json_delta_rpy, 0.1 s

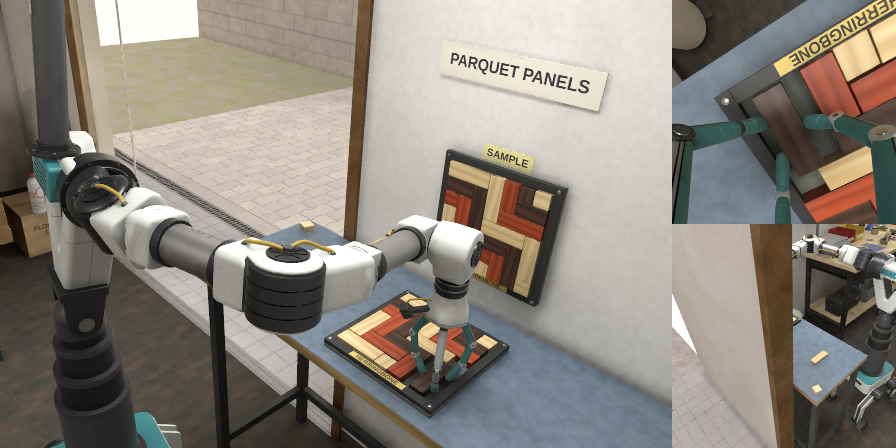R 526 -548 28, 0 0 -100, 77 64 0, 42, tips 0 -27 199, 26 15 200, -23 12 199. Base. Camera -162 -1114 797, 53 71 -46, 81 -58 5

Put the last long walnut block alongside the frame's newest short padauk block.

{"arm": {"grip": 0.23, "thumb": {"thumb_x": 0.0, "thumb_y": -2.7, "thumb_z": 0.2}, "index": {"index_x": 4.0, "index_y": 2.0, "index_z": 2.0}, "middle": {"middle_x": -2.0, "middle_y": 1.0, "middle_z": 0.0}}}
